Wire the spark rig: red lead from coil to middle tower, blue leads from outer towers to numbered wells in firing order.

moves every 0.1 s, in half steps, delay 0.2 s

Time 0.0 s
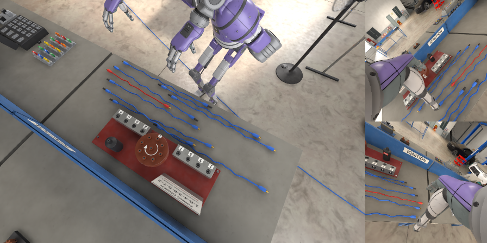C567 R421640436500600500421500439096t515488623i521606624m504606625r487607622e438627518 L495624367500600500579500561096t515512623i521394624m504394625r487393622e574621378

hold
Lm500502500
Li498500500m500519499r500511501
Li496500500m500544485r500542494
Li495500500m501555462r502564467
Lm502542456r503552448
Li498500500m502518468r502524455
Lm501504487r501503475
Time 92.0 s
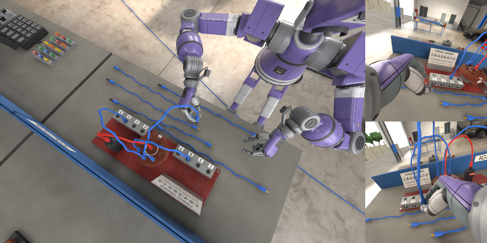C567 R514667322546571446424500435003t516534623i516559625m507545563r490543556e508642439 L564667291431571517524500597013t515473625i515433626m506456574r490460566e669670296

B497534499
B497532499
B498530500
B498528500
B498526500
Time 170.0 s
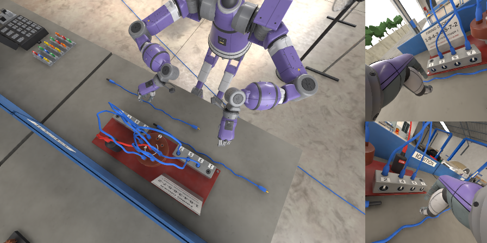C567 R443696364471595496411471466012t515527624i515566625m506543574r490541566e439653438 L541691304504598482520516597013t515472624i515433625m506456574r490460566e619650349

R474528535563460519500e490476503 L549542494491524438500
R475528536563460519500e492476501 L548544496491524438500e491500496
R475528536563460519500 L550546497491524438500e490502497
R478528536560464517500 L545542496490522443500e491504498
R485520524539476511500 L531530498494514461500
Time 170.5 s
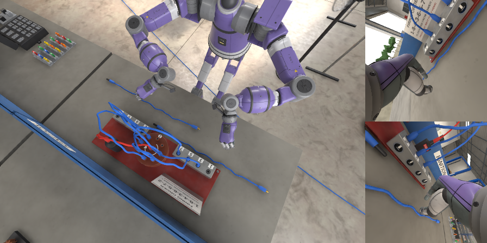C567 R436703374450580533434489426012t515527624i515566625m506543574r490541566e437648439 L555701302549581468546506588013t515472624i515433625m506456574r490460566e617651349

R496508509516490505500 L511512498
hold
hold
hold
hold
B501501500
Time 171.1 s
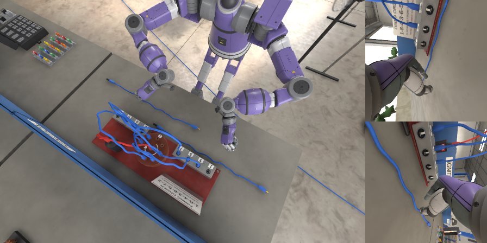C567 R434705378442571540443500418012t515527624i515566625m506543574r490541566e437647439 L559705301560571463552500585013t515472624i515433625m506456574r490460566e616651349

B502505500
B504511500
B506517500
L504502498 B508522500
B510527500
B511531500
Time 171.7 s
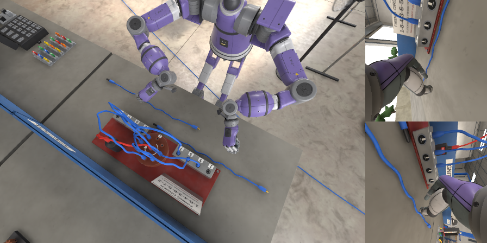C567 R438705373442571540443500418012t515527624i515566625m506543574r490541566e441647434 L563705296560571463552500585013t515472624i515433625m506456574r490460566e620651343

B512534499
B513537499
B514538500
B514538500
B514538500
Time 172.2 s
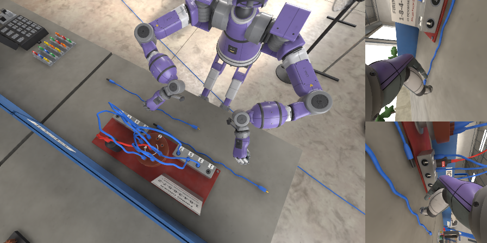C567 R449705358442571540443500418012t515527624i515566625m506543574r490541566e453647420 L575705282560571463552500585013t515472624i515433625m506456574r490460566e631651329

B513536500
B512534500
B511531499
B510527499
B509523500
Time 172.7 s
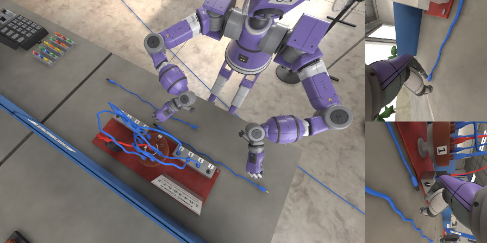C567 R461705343442571541443500418012t515527624i515566625m506543574r490541566e465647405 L587705267560571463552500585013t515472624i515433625m506456574r490460566e643651314

B507517500
B504512500
B502506500
hold
hold
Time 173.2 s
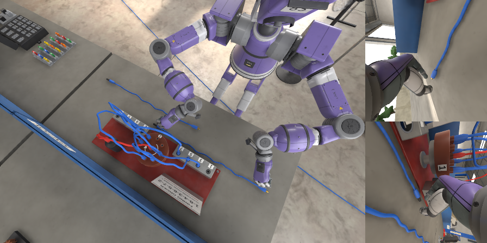C567 R467705336442571541442500418012t515527624i515566625m506543574r490541566e470647398 L592705260560571463552500585013t515472624i515433625m506456574r490460566e649651307

hold
hold
hold
R497502498500480500500t500496500i500504500 L497506488
R491506496500460500500t500491500i500509500 L491514476
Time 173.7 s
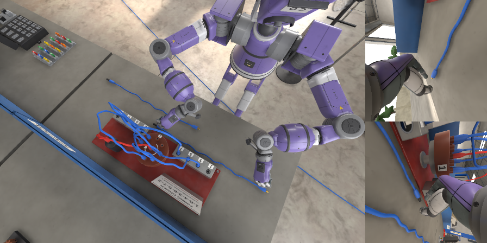C567 R467705336442571541443500418012t515527624i515566625m506543574r490541566e470647398 L592705260560571463552500585013t515472624i515433625m506456574r490460566e649651307

R486508495500450500500t500491500i500509500 L488518469500502500500
R488508493500450500500 L488518469
R491512496500460500500t500497500 L492518474
R494518498500474500500 L495520484
R497522498500486500500e496500512 L499520492
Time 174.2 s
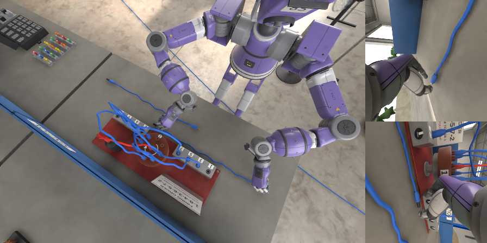C567 R464707334431570517476500403026t515518625i515576625m506543575r490541566e466645410 L589709253560571463553500585013t515472624i515433625m506456574r490460566e645653306

R498522499e500502500 L500518497
R500520500 L500516500
R500518500 L500512500
R500512500
R500504500
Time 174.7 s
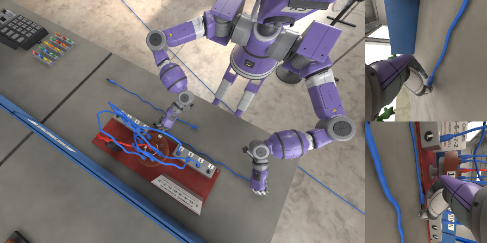C567 R463712334430570513482500402027t515517625i515576625m506543575r490541566e466646411 L589713252560571463553500585013t515472624i515433625m506456574r490460566e644655306

hold
hold
R501500498500510500500t500506500i500494500
R502500497500520500500i500490500
R505500494500526500500t500506500i500495500
R505500494500526500500t500505500i500495500
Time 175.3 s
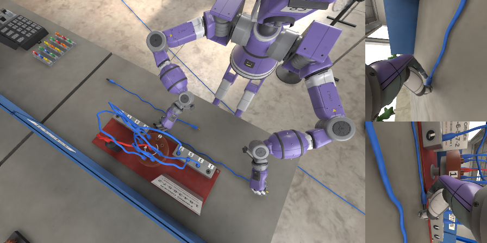C567 R463713334431570516478500402023t515520625i515573625m506543575r490541566e467647408 L589713252560571462553500585013t515472624i515433625m506456574r490460566e644655306

R505500494500526500500t500505500i500497500
R504500495500526500500t500505499i500493499m500500499
R504502495500526500500t500502500i500498500
R504502495500524500500e515502466
R502504497500516500500
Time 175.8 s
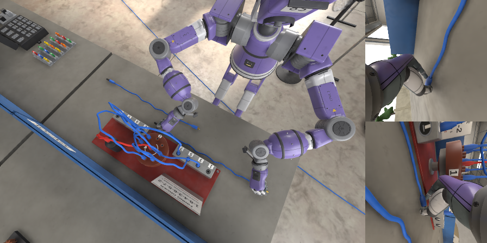C567 R465713333436571531456500410011t515528624i515565625m506543574r490541566e470651400 L589713252560571462553500585013t515472624i515433625m506456574r490460566e644655306

R501504498500510500500m500500501
R500506500
hold
hold
hold
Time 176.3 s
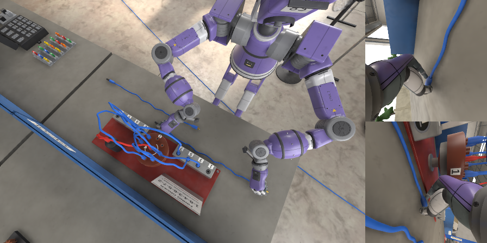C567 R465714332440571538446500416012t515527625i515566626m506543574r490541566e472651396 L589713252560571462553500585013t515472624i515433625m506456574r490460566e644655306

Rt500506500i500494500 Lt500496500i500503500
L500502500
Rt500506500i500494500 Li500503500
Rt500506500i501494500 Lt500497500i501504500
Rt500507498i501492498m500500499 Lt500497500
Rt501513495i502486495m500500497r500500497 Li500504500
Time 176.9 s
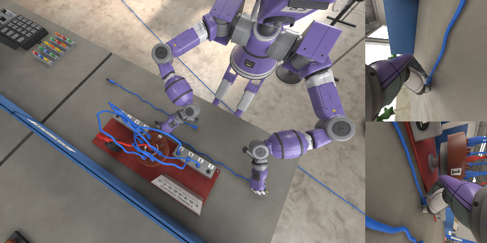C567 R465714332440571538447500415005t515532625i515561626m506543575r490541566e472651396 L589714252560571462553500585007t515469624i515437625m506456574r490460566e644655306

Rt502519492i503481491 Lt500501500i500502500
Ri503482493m500500497r500500497 Lt500495498i500505498m500500499
Rt502520493i503482493m500500497r500500497 Lt501487496i502511496m500500497r500500497
Rm500500497 Lt502482494i503516494
Ri503481493m500500497r500500497 Lm500500497
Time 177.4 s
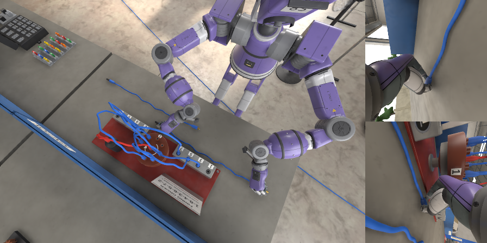C567 R465714332440571538447500415003t515534624i516559625m507543571r490541562e472651396 L589714252560571462553500585004t515467624i516440625m506456573r490460565e644655306

Lm500500497r500500497
Rm500500497r500501497 Lm500500497
Lm500500497r500500497
Lm500500497r500499497
Rm500500497r500501498
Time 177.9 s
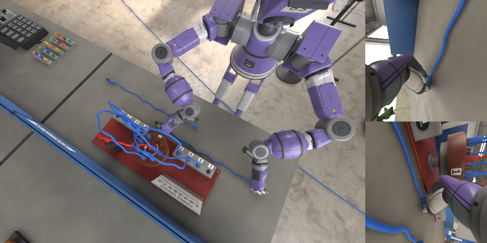C567 R465714332440571538447500415003t515533624i516559626m507544566r490542558e472651396 L589714252560571462553500585003t515466624i517440625m506456568r490460560e644655306

Lm500500497r500499497
hold
Rt503520494m500501498r500501499 Lm500500497r500499498
R504482501498500496500t504525491i505476490 L501482506502500504500t503479492i503520492m500499498r500498499
R509450504492502491500t504526490i505475489 L501450516504498511500t503478491i503522491
R512424507488504486500 L503424522506498515500t503477491m500499499e534462501
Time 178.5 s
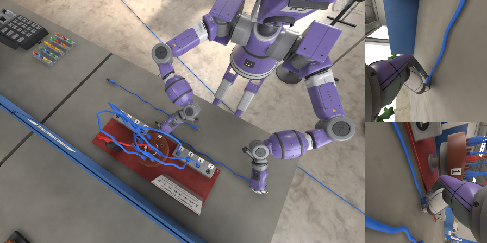C567 R465713332441571538447500415003t515534624i516559626m507545563r490543556e472651396 L589713252559572463553500585003t515465623i517440625m507456564r490458556e644655306

R512412507486504485500 L505414526507496518500e538456503
R514416505486504482500 L501418526509496522500
R516422502484504481500 L496422525511494526500
R517432500479506474500 L487432528514494531500
R521436498474506468500 L473436532517494538500
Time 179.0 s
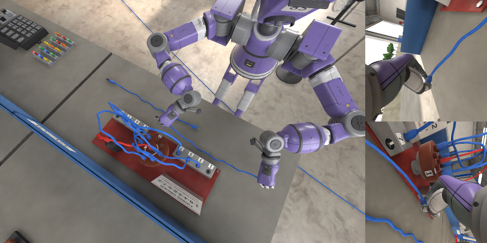C567 R469693333453583529444497417003t515534624i516559626m507545563r490543555e467642404 L589694259547583470550503586003t515465623i516440625m507455563r490457556e653646307

R524448495469508462500e486484542 L462448537521492546500
R529458492462508457500e487490548 L454456538522490554500
R530462490459510452500e488494553 L447462541523488560500
R530466490460510450500 L445466541524490558500
R530464490458510449500 L443466543525490561500
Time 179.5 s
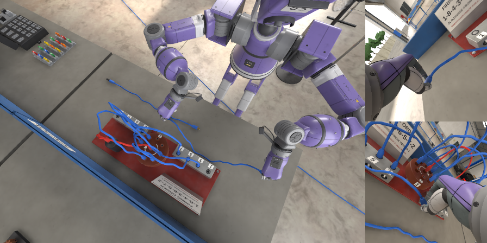C567 R477681331485599504437494423003t515534624i516559626m507545563r490543555e464639415 L578681269510599488542507591003t515465623i516440625m507455563r490457556e658643309

R530468490457510451500 L445468541525490561500e525498514
R532470491457510451500 L447470541525488561500
R532470491457510451500 L443470543526488562500
R532472491458510449500 L442472544526490562500
R533472490458510449500 L442472544525490561500
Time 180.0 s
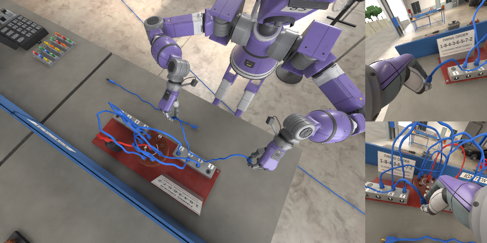C567 R487672327526591467428496431003t515534624i516559626m507545563r490543555e463641429 L562672281458591508529505595003t515465623i516440625m507455563r490457556e663644312

R526480492465506459500 L455478534520492547500
R515490496481502478500 L477490518511496526500
hold
hold
hold
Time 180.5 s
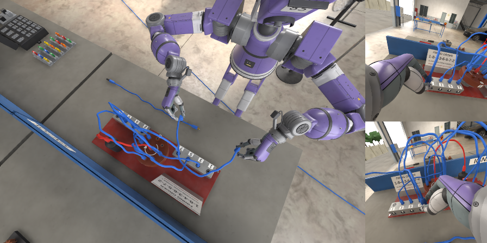C567 R493667324546571447424501435003t515534624i516559626m507545563r490543555e464644437 L552667288431571517524500597003t516465623i516440625m507455563r490457556e665647314

hold
hold
R498502499
hold
hold
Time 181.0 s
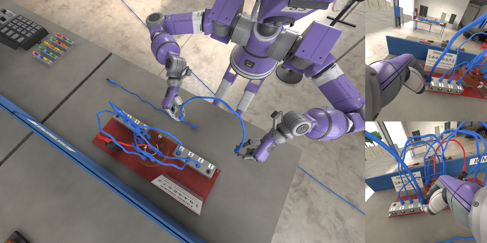C567 R493667324546571447424500435003t515534624i516559626m507545563r490543555e464644437 L552667288431571517524500597003t516465623i516440625m507455563r490457556e665647314

hold
hold
hold
B500499500
B499495500
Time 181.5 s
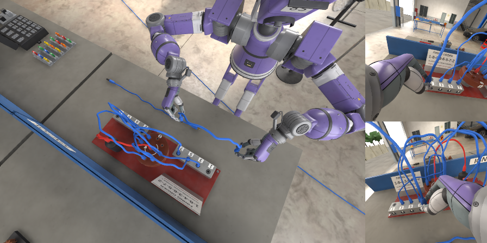C567 R493668324546571447424500435003t515534624i516559626m507545563r490543555e464644437 L552667288432571517524500597003t516465623i516440625m507455563r490457556e665647314

B498490500
B497485500
B496480500
B495475500
B494471501
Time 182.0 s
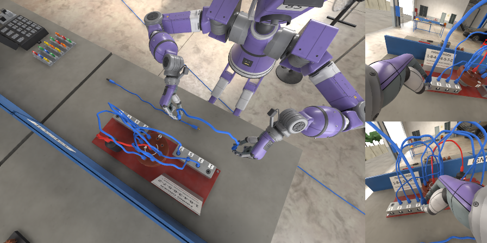C567 R488668328546571447424500435003t515534624i516559626m507545563r490543555e460644441 L548667292431571517524500597003t516465623i516440625m507455563r490457556e661647318

B493467501
B492465500
B492463500
B492461500
B492460501
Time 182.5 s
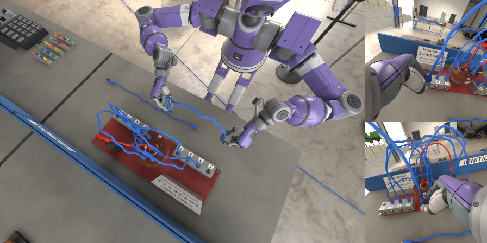C567 R476668340546571447424500435003t515534624i516559626m507545563r490543555e447644452 L536667303432571517524500597003t516465623i516440625m507455563r490457556e649647330

B492461501
B492463501
B492464500
B493468500
Rt505526490 B494472500
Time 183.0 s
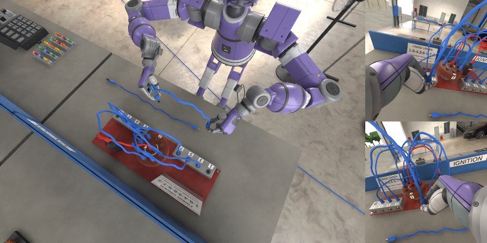C567 R462668353547571447424500434003t515534624i516559626m507545563r490543555e432644466 L521667317431571517523500597003t516465623i516440625m507455563r490457556e634647343

B495476500
Lt502479492i504523490 B496480500
B497484500
B498490500
hold
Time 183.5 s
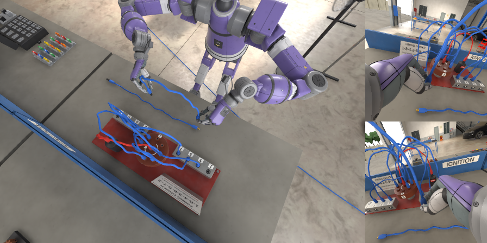C567 R453668362547571447424500434003t516534625i516559626m507545563r490543555e424644474 L512667325432571517523500597003t515465624i516440625m507455563r490457556e625647352

hold
hold
hold
hold
R492500504 L496500499
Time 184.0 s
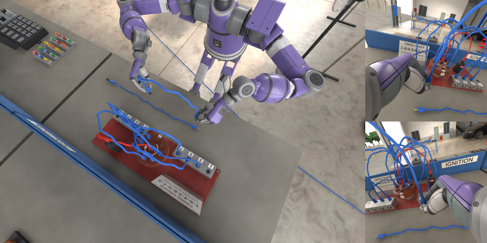C567 R452668362547571447424500434003t517534625i516559626m507545563r490543555e423644475 L512667326431571517523500597003t515465624i516440625m507455563r490457556e625647352

R458500523t502526489 L475506494
R418500543 L448514489499498502500
R391500559 L433516490498496503500
R389498559 L431518486
R405498551 L435518474500496503500
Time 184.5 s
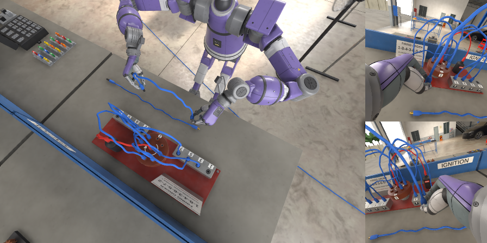C567 R439668370546571447424501434003t516534624i516559626m507545563r490543555e425640486 L503669324431570516522500597003t515465624i516440625m507455563r490457556e616652349

R427498538499502502500 L437518458500496503500
R457500521 L437516441e436512482
R484500508 L437514433499498502500e433506483
L433510443e431506486
R500500500 L427510461e421506489
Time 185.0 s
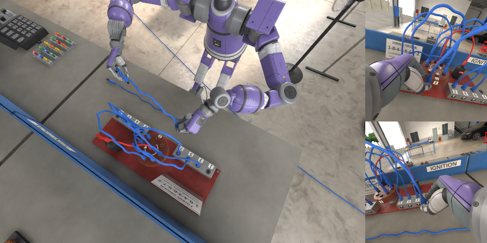C567 R423667378546571446424500435003t516534624i516559626m507545563r490543555e427636495 L487674313429569514520501598003t515465624i516440625m507455563r490457556e599656344

L424504475e423502493
L427504481
L445508487
L467510490
L486508495t504478491
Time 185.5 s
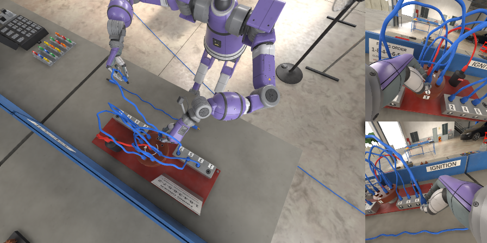C567 R423667378546571446424500435003t516534624i516559626m507545563r490543555e427636495 L469676306429569514520501598003t515465624i516440625m507455563r490457556e580657342

R502500501 L496504499499500502500
hold
hold
hold
hold
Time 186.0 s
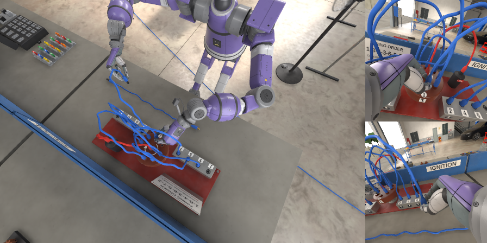C567 R423667378546571446424500435003t516534624i516559626m507545563r490543555e427636495 L467677306429569514520501598003t516465623i516440625m507455563r490457556e578658343

R501498498 L501498498
hold
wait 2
L501506498500500497500
L501514498499498494500
L500518500
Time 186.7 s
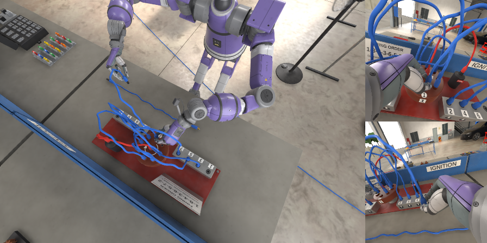C567 R423667378546571446424500435003t516534624i516559626m507545563r490543555e427636495 L467677305429569514520501598003t516465623i516440625m507455563r490457556e578658343

L499516502
L500510500
L500508500t502479492
hold
Rt502525490i505474488
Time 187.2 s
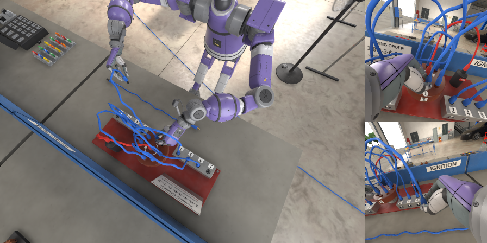C567 R423667378546571446424500435003t516534624i516559626m507545563r490543555e427636495 L467679305430570513519502598003t517465623i516440625m507455563r490457556e578659343

L500508500t501475489i504527487
L500516500t502468484i506533482
L500524500t503467484i506534481
L500532500t503466483i506535480
L499532502
